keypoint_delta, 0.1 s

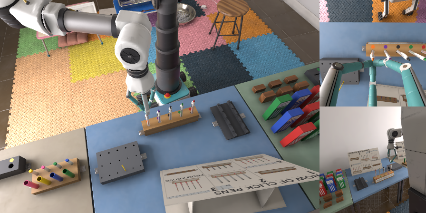R -77 616 381, 0 100 0, 97 0 -22, 0, tips 0 -5 200, 5 3 200, -4 3 200. Camera 1556, -4 84 54, 100 4 0

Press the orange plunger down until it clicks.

R500500500491499502508499498t500512495i485491493m516491493
